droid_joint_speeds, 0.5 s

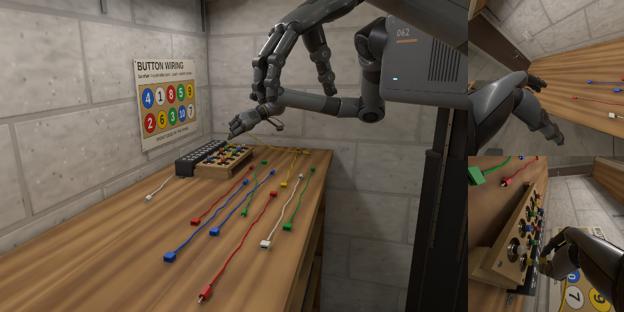R joints -32 24 44 111 81 -44 -98, 352 -641 952, 55 -55 -63, 80 56 20, 3, tips 16 34 123, 25 62 125, 6 45 63, -14 43 56. L joints 48 46 -28 119 43 -102 53, 586 152 1189, 0 0 -100, -100 0 0, 96, tips 17 13 122, 29 -106 123, 6 -107 125, -18 -107 121. Torso joints 743. Base. Camera 860 558 1226, -38 -89 -27, -92 40 -2

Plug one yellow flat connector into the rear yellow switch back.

[0.00, 0.00, 0.01, 0.00, 0.01, 0.00, -0.01, 1.00, -0.005, -0.001, -0.001, 0.000, 0.000, 0.000, 0.000, 0.000, 0.000, 0.000, 0.000, 0.000, 0.00, 0.00, 0.00, 0.00, 0.00, 0.00, 0.00, 0.00, 0.000, 0.000, 0.000, 0.000, 0.000, 0.000, 0.000, 0.000, 0.000, 0.000, 0.000, 0.000, 0.000, 0.000, 0.000, 0.000]
